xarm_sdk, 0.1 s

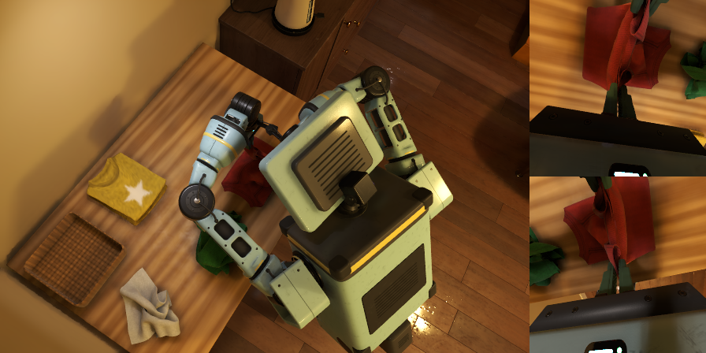R 405 5 144, 13 5 -99, 31 -95 -1, 6. L 520 39 142, -13 -4 -99, -32 95 1, 4. Base. Camera 76 480 1412, 23 -30 -92, -61 -78 10
right.set_servo_cartesian([405.0, 5.4, 143.6, -179.7, -7.8, 18.3])
right.set_gripper_position(49)
left.set_servo_cartesian([519.8, 38.5, 142.0, 179.7, -8.0, -161.5])
left.set_gripper_position(33)
base.move(0.0, 0.0, 0.0)

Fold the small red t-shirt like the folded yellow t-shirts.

right.set_servo_cartesian([404.0, 7.1, 142.2, -180.0, -7.8, 18.3])
right.set_gripper_position(51)
left.set_servo_cartesian([519.4, 40.0, 141.4, 180.1, -8.0, -161.6])
left.set_gripper_position(0)
base.move(0.2, -0.2, 0.0)
